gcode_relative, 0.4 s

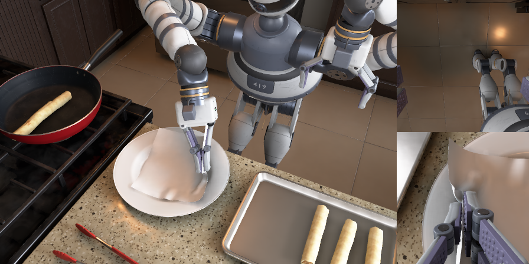R 553 21 967, 46 37 -81, 34 -91 -22, 2. L 335 230 1086, 0 0 -100, 0 -100 0, 120. Camera 1048 256 1606, -64 -32 -70, -45 89 0

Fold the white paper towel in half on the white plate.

T1 G91 G1 X13.7 Y-29.1 Z35.7 A-1.6 B-0.2 C0.0 S4.6
